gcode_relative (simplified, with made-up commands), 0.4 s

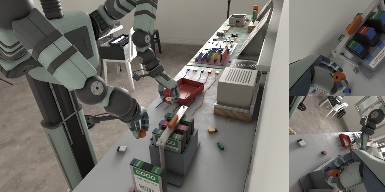R 441 -130 205, 9 4 -100, -28 96 1, 19, tips 12 22 105, 17 52 105, 3 57 106, -11 52 102. L 435 116 172, -1 0 -100, -100 4 1, 20, tips 13 -22 104, 18 -53 105, 3 -57 105, -11 -48 103. Base. Camera 758 -570 650, -46 73 -51, 87 48 -11

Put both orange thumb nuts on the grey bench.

T1 G91 G1 X-26.2 Y-3.5 Z-37.0 A-1.0 B0.8 C-24.7 S4.5
T1 M100 (thumb) 0.2 1.5 -0.8
T1 M100 (index) 0.0 -1.3 -1.1
T2 G91 G1 X-26.9 Y11.2 Z-74.3 A-0.4 B0.0 C-23.9 S5.1
T2 M100 (thumb) -1.1 4.1 2.0
T2 M100 (index) -0.2 -1.6 0.9
